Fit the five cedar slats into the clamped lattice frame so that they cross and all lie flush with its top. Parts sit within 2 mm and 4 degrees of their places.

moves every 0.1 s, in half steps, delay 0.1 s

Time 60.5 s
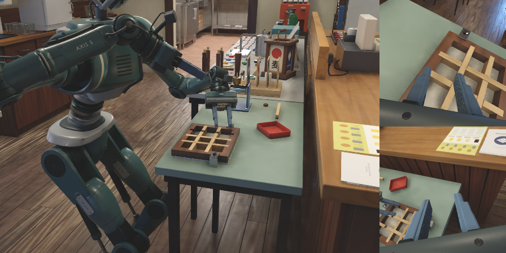C521 R507557483581555520524501403036e402549433 L531616551507561421400500491036e490611653

L537498531503462500500
L538498533501462499500
L538500533501462499500
L537498534501462501500
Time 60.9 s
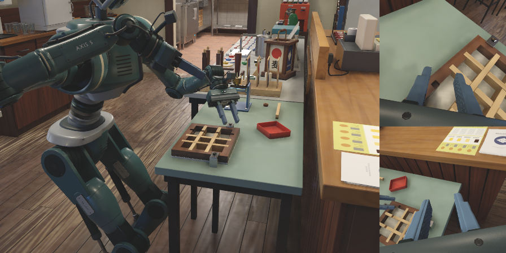C521 R507557483581555520524501403036e402549433 L539616558528563427407500464036e486613655

L537498534501462501500
L538498536503462500500
L535500536503462500500
L534498534501462501500
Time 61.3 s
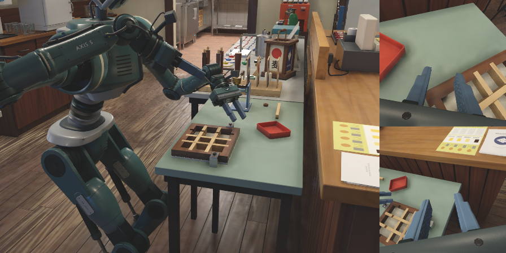C521 R507557483581555520524501403036e402549433 L547615566548564440422500437036e483615654

L535498536501462501500
L535498536501462501500
L534498537501462499500
L534498537501462499500
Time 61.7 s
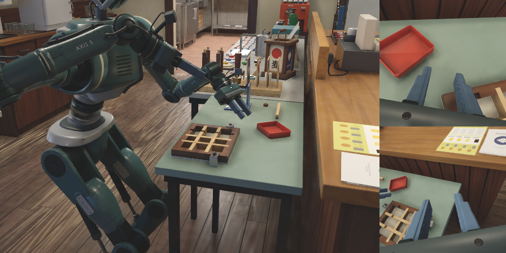C521 R507557483581555520524500403036e402549433 L554615572560565454440499420036e483616651

L534500537501462501500e511502485
L535498536501462501500e537468517
L534498537501462501500e564428552
L534498540501462501500e572410559
